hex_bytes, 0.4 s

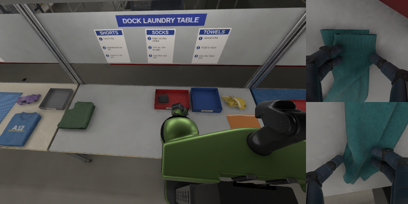R 171 1228 355, 0 100 0, 98 0 -22, 50, tips 0 -34 145, 12 33 146, -12 32 146. L 226 1228 626, 1 100 0, 96 0 27, 49, tips 0 32 145, 12 -34 146, -12 -34 146. Base. Camera 1248, -4 83 55, 100 5 0

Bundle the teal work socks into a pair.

8048228038008008009CF8008008008007E77FF800800800804819801800800800C358007557E38008BE7F18008B07EF800800800
